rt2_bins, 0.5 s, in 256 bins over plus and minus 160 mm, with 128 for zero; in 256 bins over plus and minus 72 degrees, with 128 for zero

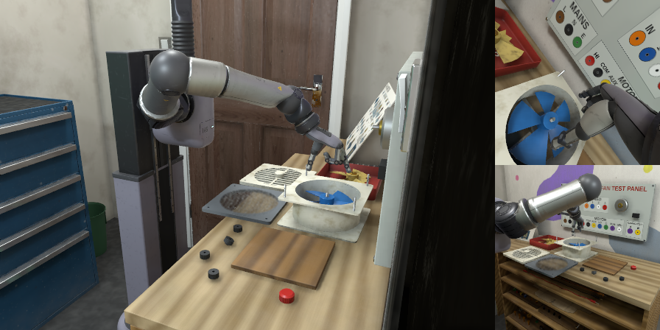R 529 -95 137, 4 3 -100, 99 16 4, 60, tips 12 -10 103, 13 89 104, 5 37 66, -9 34 55. Base. Camera 717 -1015 463, -39 86 -33, 91 41 0

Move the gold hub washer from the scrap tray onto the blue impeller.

0 133 175 131 128 129 128 143 128 143 118 128 115 120 128 128 128 128 128 128 128 128 128
